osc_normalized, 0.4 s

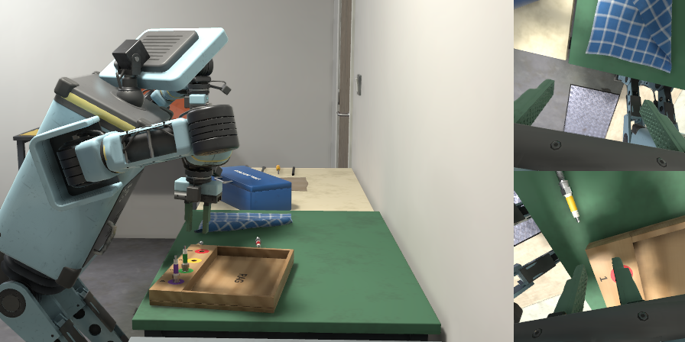R 297 -70 88, -5 3 -100, 98 -21 -5, 33. L 255 387 270, 0 0 -100, 0 -100 0, 110. Base. Camera 506 -1806 557, -3 98 -18, 100 3 0

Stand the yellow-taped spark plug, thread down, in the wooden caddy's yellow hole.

[-0.046, 0.298, -0.128, 0.425, -0.117, 0.075, 0.40, 0.000, 0.000, 0.000, 0.000, 0.000, 0.000, -1.00, 0.000, 0.000, 0.000]
